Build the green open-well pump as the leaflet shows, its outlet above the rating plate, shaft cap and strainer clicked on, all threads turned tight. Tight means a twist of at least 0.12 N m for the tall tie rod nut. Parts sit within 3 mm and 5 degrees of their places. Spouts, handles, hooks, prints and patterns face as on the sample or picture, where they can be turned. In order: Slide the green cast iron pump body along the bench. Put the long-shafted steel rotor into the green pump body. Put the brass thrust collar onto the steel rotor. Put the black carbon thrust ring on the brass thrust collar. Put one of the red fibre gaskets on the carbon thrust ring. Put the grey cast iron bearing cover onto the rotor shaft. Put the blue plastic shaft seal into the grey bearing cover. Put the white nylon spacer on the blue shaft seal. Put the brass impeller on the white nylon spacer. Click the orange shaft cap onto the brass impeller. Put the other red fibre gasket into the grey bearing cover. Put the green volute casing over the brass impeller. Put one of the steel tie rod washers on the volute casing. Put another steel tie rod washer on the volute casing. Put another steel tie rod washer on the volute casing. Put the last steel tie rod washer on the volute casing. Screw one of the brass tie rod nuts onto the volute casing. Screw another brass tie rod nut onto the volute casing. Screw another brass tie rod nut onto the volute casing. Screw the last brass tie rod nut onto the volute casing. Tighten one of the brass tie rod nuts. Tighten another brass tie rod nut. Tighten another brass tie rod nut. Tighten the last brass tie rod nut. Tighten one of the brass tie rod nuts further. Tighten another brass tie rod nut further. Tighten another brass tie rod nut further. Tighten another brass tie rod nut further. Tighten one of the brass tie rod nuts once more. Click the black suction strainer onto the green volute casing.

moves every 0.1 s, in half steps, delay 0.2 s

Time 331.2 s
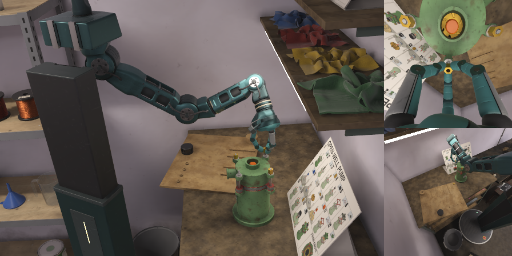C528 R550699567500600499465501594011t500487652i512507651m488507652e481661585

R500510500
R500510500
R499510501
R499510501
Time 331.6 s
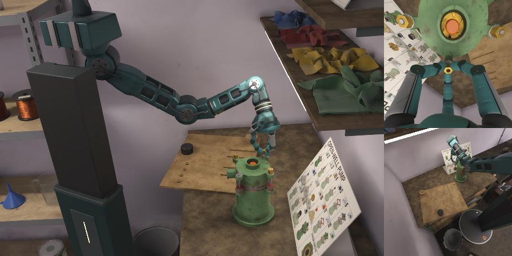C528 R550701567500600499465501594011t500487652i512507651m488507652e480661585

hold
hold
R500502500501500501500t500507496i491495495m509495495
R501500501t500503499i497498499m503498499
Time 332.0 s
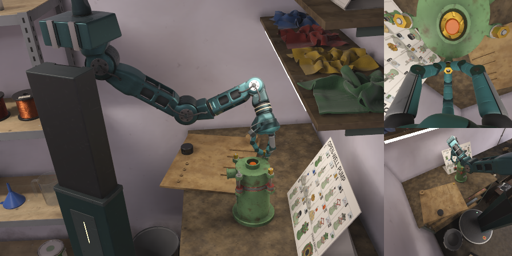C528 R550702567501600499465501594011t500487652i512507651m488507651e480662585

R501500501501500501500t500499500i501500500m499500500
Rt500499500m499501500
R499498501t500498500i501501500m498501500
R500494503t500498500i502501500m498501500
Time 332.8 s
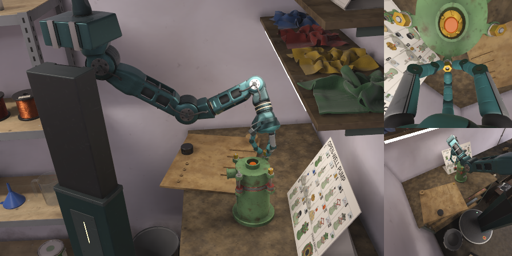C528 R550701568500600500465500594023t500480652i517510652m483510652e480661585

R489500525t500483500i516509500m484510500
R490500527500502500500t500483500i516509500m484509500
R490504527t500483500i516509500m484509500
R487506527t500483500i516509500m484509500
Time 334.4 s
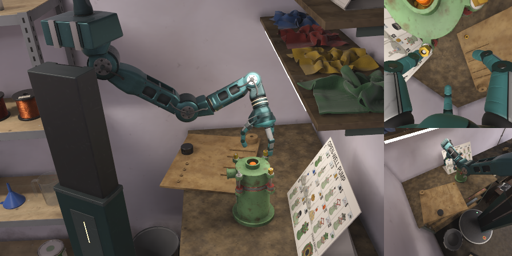C528 R548702581500600500466500594109t500437653i555531652m446531652e479662592

R470498527
R496500535t500502500
R526502525
R542502511t500501500
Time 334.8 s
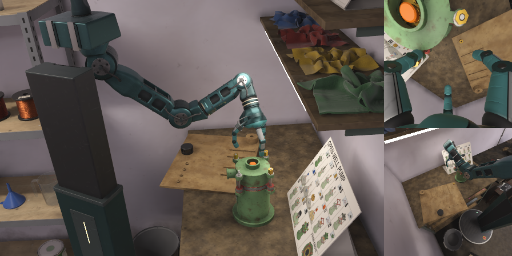C528 R540702582500600500466500594110t500436652i555532652m446531652e474669591

R548500491
R537500472t500495500
R508500463t500493500
R480500466
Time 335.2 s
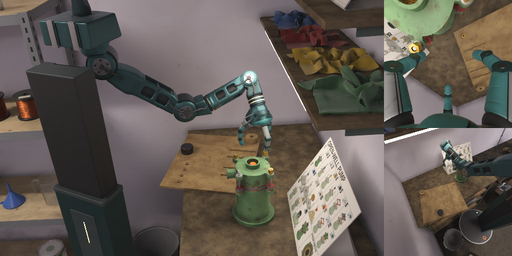C528 R548702584500600500466500594106t500441652i555532652m446531652e478663594

R459500485t500496500
R452498506t500499500
R470498527t500501500
R496500535t500503500
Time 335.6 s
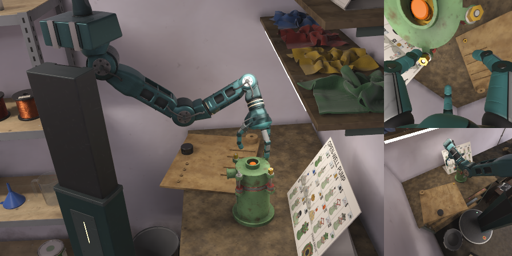C528 R543702579500600500466500594112t500433652i555532652m446531652e476666590

R524502527t500503500
R544502513t500502500
R555500496t500501500
R545502474t500496500
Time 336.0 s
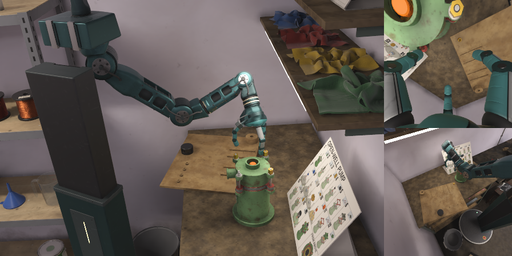C528 R542702584499600500468500595108t500439653i555532652m446531652e475667593

R514504463t500493500
R480500463t500493499
R456496482
R449496506t500499500
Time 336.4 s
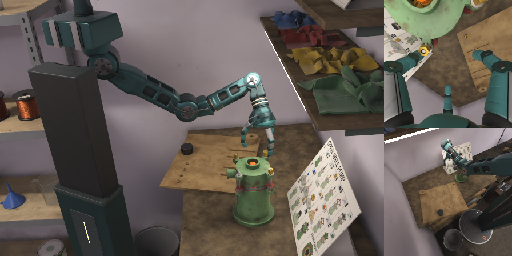C528 R548703581499600500466500594109t500437653i555532652m446531652e479662592

R470500527t500501500
R499502535
R527502527t500502500
R544500513
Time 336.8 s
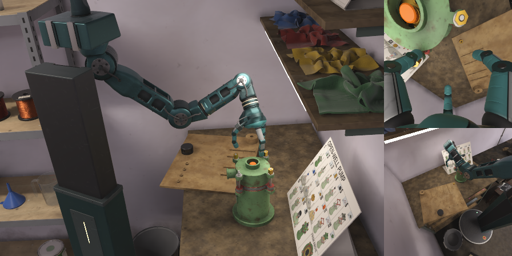C528 R540702582500600500466500594110t500435652i555532652m446531652e474669591

R548498491
R537500472t500495500
R507502462t500494500
R481500465t500494500
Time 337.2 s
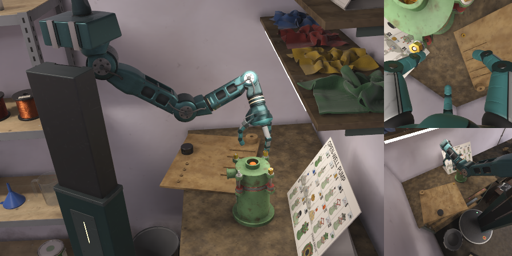C528 R548702584500600500466500594106t500441652i555532652m446531652e478663593

R479498479t500497500
hold
Rt500501500
Rt500502500
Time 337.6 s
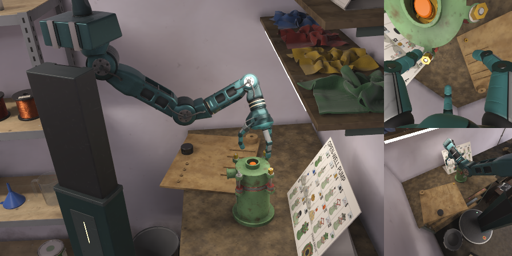C528 R546702578500600500466500594111t500434652i555532652m446531652e477665590

hold
Rt500502500
R489500503
R468500510
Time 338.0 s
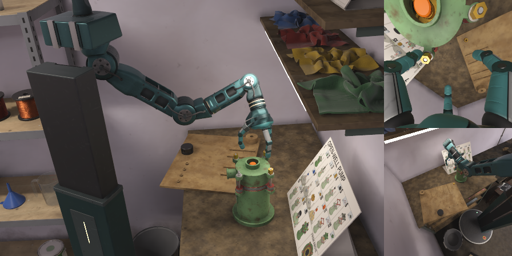C528 R546702579500600500466500594110t500436652i555532652m446531652e477665590

R465500521
R482500533
R507500532t500503500
R534500522
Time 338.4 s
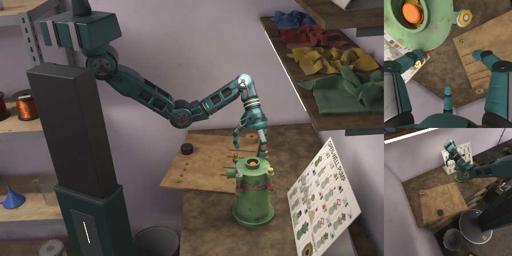C528 R541702581500600500466500594110t500435652i555532652m446531652e474668591

R548500505
R548500483
R524502467t500495500
R493500462t500494500
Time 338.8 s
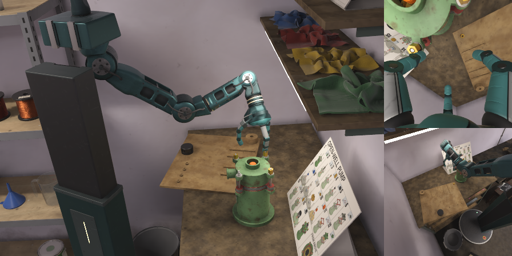C528 R546702585500600500467500594106t500442652i555532652m446531652e477664594

R466498475t500496500
R452498495
R459498519
R483500534
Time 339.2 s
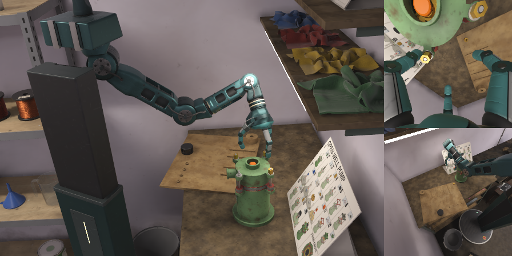C528 R545702579500600500466500594111t500434652i555532652m446531652e477665591

R510502532t500501500
R535502521t500502500
R550498504
R551500483t500497500
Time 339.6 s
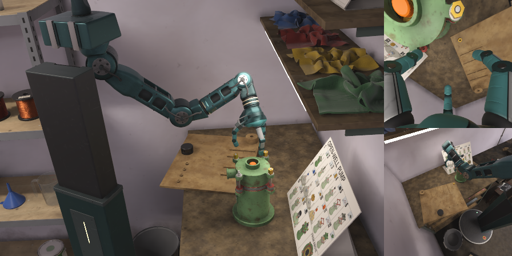C528 R541702584499600500467500595109t500437652i555532652m446531652e474668593

R528502466
R496502462t500492500
R466498472t500494500
R450496493t500497500
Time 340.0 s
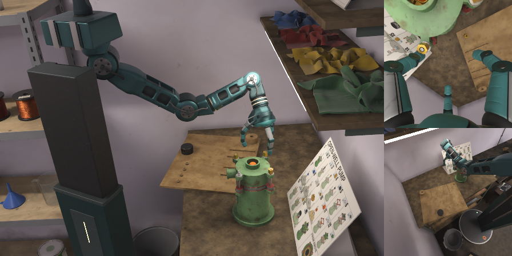C528 R549703582499600500466500594108t500438653i555532652m446531652e479662592

R459498516
R483500534t500501500
R513502532t500502500
R535502521t500503500
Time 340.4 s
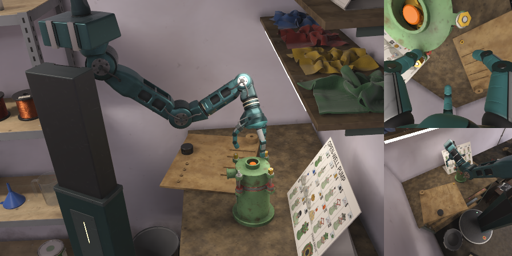C528 R540702581500600500466500594111t500434652i555532652m446531652e474669591

R550500504
R554500486
R532502467
R498502462t500491499
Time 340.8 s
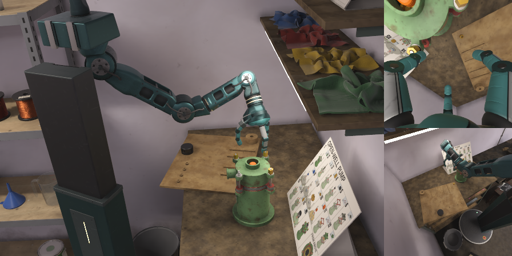C528 R545702585500600500467500594105t500443653i555532652m446531652e477664594

R467500470t500492499
R449498492
R456498516
R482498533t500502500
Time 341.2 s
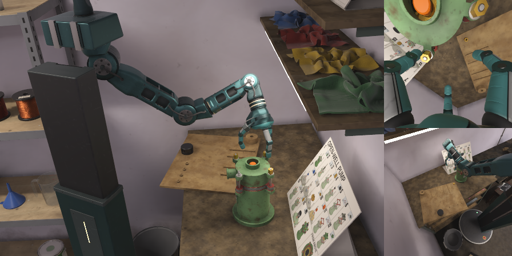C528 R545703579500600500466500594111t500434652i555532652m446531652e477665591

R513502532
R538502521t500503501
R550500504
R549500481
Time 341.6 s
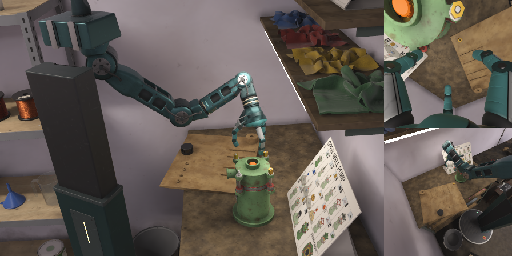C528 R541702584499600499467500595109t500437652i555532652m446531652e474668593

R525502466t500494500
R496500462t500492499
R467500473t500493499
R450498493
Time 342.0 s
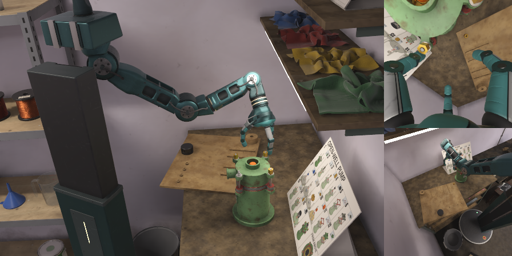C528 R548702581500600500466500594109t500437653i555532652m446531652e479663591

R456498516
R482500533t500502500
R511502534t500503500
R537502522
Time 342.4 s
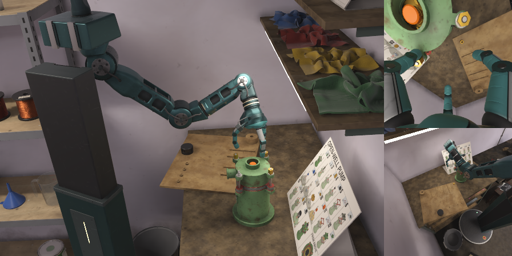C528 R540702581500600500466500594112t500433652i555532652m446531652e474669591

R550500504t500502500
R549500479t500498500
R527500462t500495500
R496500459t500494500
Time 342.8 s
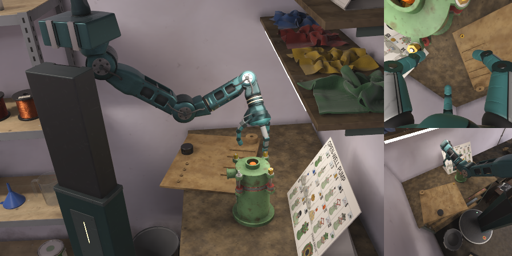C528 R546702585500600500467500594106t500442652i555532652m446531652e477664594

R466500472t500495500
R450498496t500499500
R458498520
R482500538t500502500
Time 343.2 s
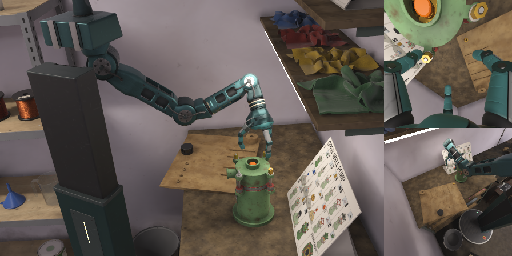C528 R543702579500600500466500594111t500435652i555532652m446531652e475667590

R511502537
R537502522
R548498500
R544498476t500497500
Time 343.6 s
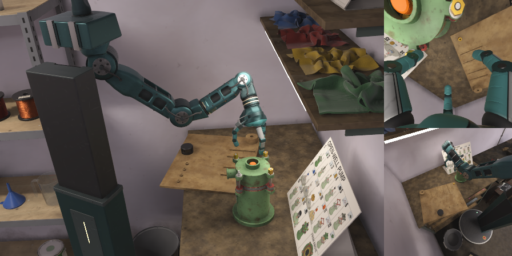C528 R542703585499600500466500594108t500438652i555532652m446531652e474668593

R521500462
R491500460t500496500
R477500472
R483498489t500499500
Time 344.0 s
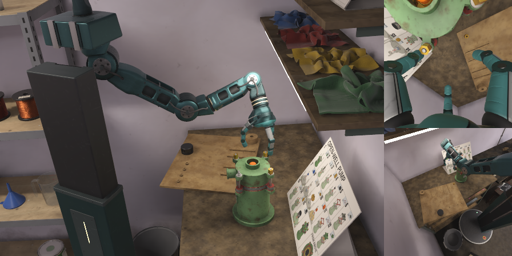C528 R548702580499600500466500594110t500436652i555532652m446531652e479663591

Rt500501500
hold
hold
hold
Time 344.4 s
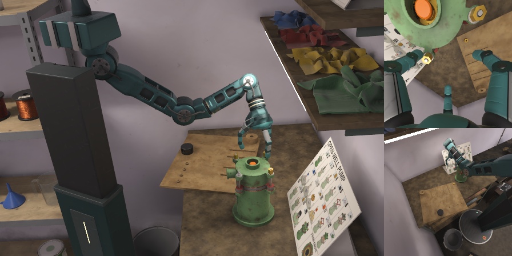C528 R546702578500600500466500594110t500436652i555532652m446531652e477665590

R500496497
R499492496
R499486496
R501480499
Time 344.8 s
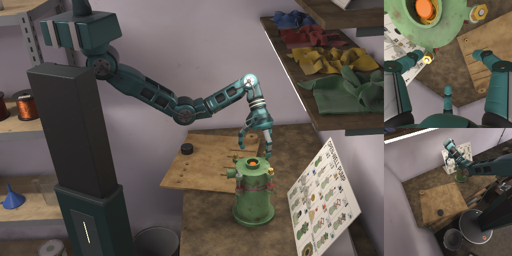C528 R546702578500600500466500594110t500436652i555532652m446531652e477665590

R501474499
R500472500
R500480500
hold
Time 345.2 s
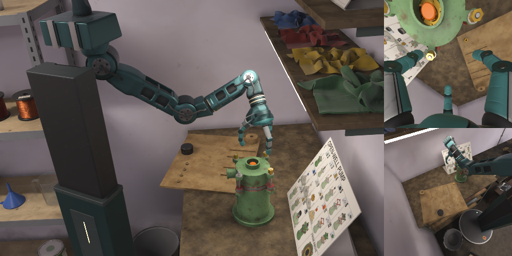C528 R546697578500600500466500594110t500436652i555532652m446531652e478664590

hold
hold
R493492513t500506500i495497500m506497500
R486484526t500512500i490494500m510494500
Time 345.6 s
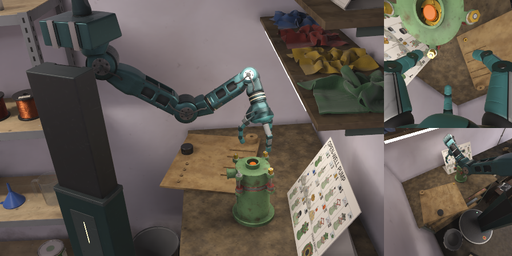C528 R546696578500600500466500594110t500436652i555532652m446531652e479663590

R470496544500502500500t500511500i489494500m511494500
R459518558500504500500t500507500i489494500m511494500
R452548557500506500500t500504500i489494500m511494500
R453572544500506500500t500504500i490494500m510494500
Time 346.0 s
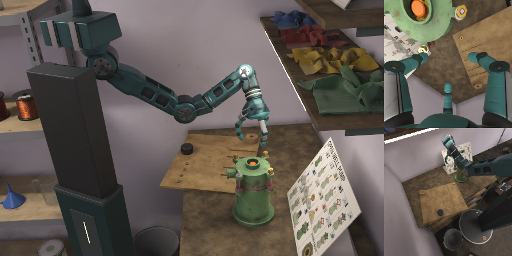C528 R542695584500600500467500594087t500448652i545526652m456526652e478664592

R459590524500508503500t500508500i490494500m510494500
R465596510501508501500t500512500i490494500m510494500
R470598499500508500500t500512500i490494500m510494500
R475600494500508500500t500512500i490494500m510494500
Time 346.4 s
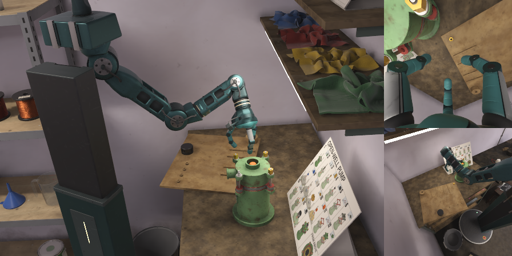C528 R533710592500600500472500596063t500455653i533519652m468518652e468673596

R480602492500506500500t500512500i491495500m509495500
R483600489500506500500t500512500i496497500m504498500
R487592490t500505500
R491584492501504499500t500503499i494496498m506496498
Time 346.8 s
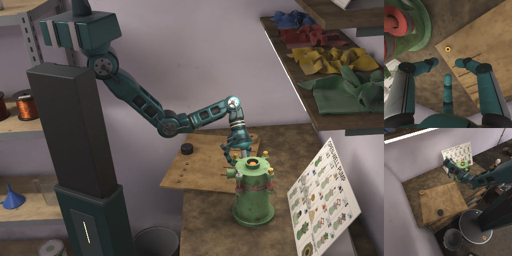C528 R528731591499600500477500597035t500471653i521512653m479512652e460680595

R497564494t500502500i498499500m502499500
R497544497t500503499i498499499m502499499
R500520500t500507498i494497497m505497497
Rt500500501i500500501m499500500
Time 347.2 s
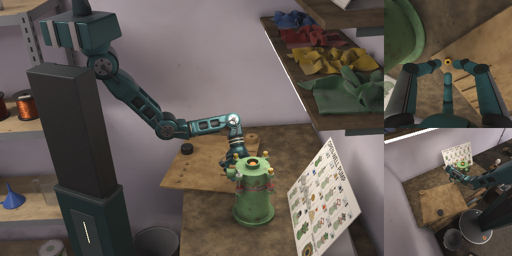C528 R526747589500600501479499598026t500476652i518510652m483510652e458681594

Rt500502499i496498499m503498499
R500500500t500499501i504502502m497502502
hold
Rm497502502
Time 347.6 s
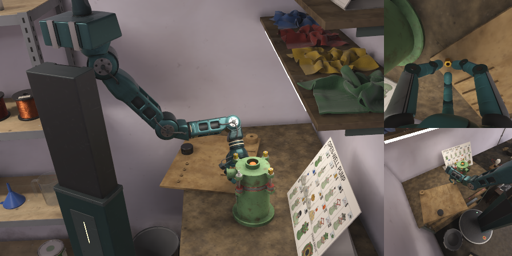C528 R526749589500600500479500598020t500480651i515509651m485509651e458681594

hold
hold
R500510500499504501500
R500522500499508501500
R500526500
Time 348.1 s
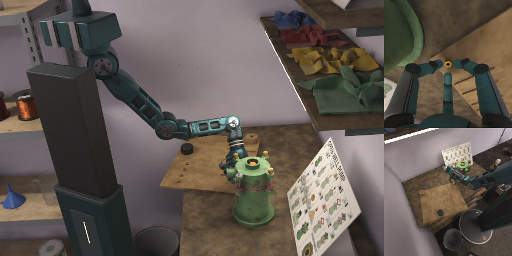C528 R526749589500600500479500598026t500479652i518511652m482510653e458681594

R497524500500504500500
R500516500
R500508500
hold
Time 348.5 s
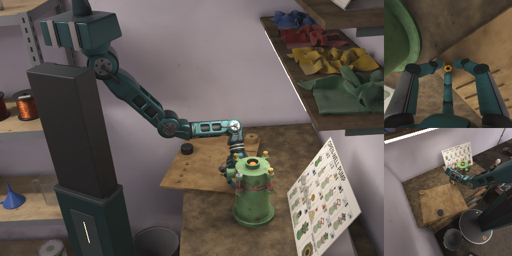C528 R526754589499600500483500599026t500479652i519511652m482511653e461679594

hold
Rt500502500i498499500m503499500
Rt500508500i493496500m505497500
Rt500505500i496497500
Rt500505500i495497500m505497500
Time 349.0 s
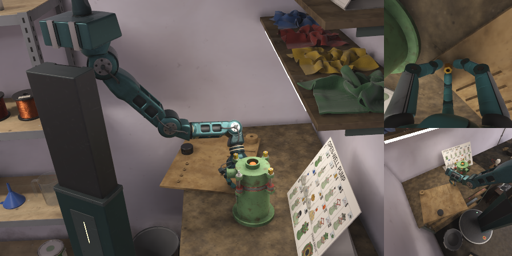C528 R526755589500600500483500599025t500479652i518511653m482510653e461679594

Rt500504500i496497500m505497500
Rt500503498i495497497m505497497
Rt500507496i490494494m510495494
Rt500510494i486492491m513492491
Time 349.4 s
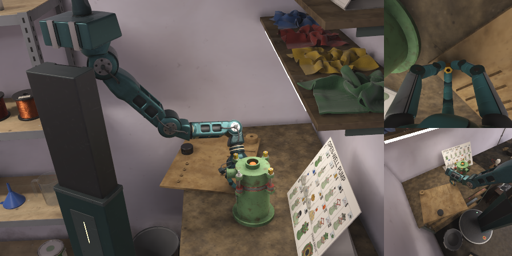C528 R526755589500600500483500599014t500485653i513508653m487508653e461679594

R500498500i487493492
R500484500m512493493
R500468500t500509496
R499446501500498500500i488493493
